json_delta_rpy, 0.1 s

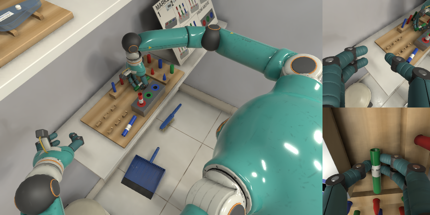R 597 -9 29, 1 -1 -100, 99 10 1, 12, tips 0 -15 145, 12 13 146, -12 13 147. L 474 372 223, 70 -43 -57, -54 -84 -2, 29, tips 0 24 145, 12 -23 146, -12 -22 146. Base. Camera 64 391 790, 40 -41 -82, -73 -69 -2

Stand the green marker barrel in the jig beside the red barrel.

{"right": {"grip": 0.00}}
